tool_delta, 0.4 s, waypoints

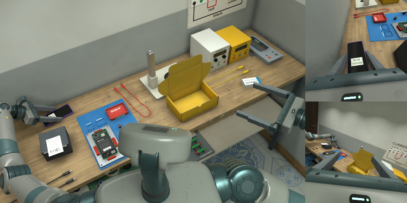R 298 766 693, -80 7 59, 57 -17 80, 128. L -560 1064 919, 63 64 44, 57 0 -82, 75. Base. Camera 1081, -5 74 68, 100 6 0

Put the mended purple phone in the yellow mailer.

R501500501 L551525483500500500490 B500500500
